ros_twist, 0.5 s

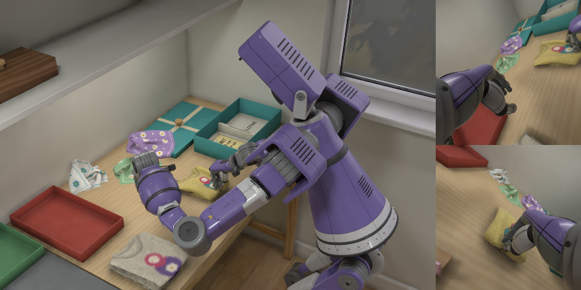R 420 -29 43, 9 0 -100, 100 0 9, 0, tips 13 39 124, 22 49 125, 3 50 126, -13 47 122. L 528 241 153, 0 0 -100, -77 64 0, 30, tips 15 -24 124, 21 -69 125, 4 -70 125, -13 -70 121. Base. Camera -424 1304 1281, 44 -70 -55, -85 -53 0

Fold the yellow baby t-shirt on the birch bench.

right_twist: {linear: {x: -0.003, y: 0.000, z: -0.006}, angular: {x: 0.00, y: 0.04, z: 0.00}}
right_gripper: {position: 0.000}
right_thumb: {thumb_x: -0.002, thumb_y: -0.021, thumb_z: 0.014}
right_index: {index_x: 0.002, index_y: 0.019, index_z: 0.011}
right_middle: {middle_x: 0.000, middle_y: 0.014, middle_z: 0.005}
right_ring: {ring_x: -0.002, ring_y: 0.012, ring_z: 0.002}
left_twist: {linear: {x: 0.000, y: 0.000, z: 0.000}, angular: {x: 0.00, y: 0.00, z: 0.00}}
left_gripper: {position: 0.030}
left_thumb: {thumb_x: 0.000, thumb_y: 0.000, thumb_z: 0.000}
left_index: {index_x: 0.000, index_y: 0.000, index_z: 0.000}
left_middle: {middle_x: 0.000, middle_y: 0.000, middle_z: 0.000}
left_ring: {ring_x: 0.000, ring_y: 0.000, ring_z: 0.000}
cmd_vel: {linear: {x: 0.000, y: 0.000}, angular: {z: 0.000}}
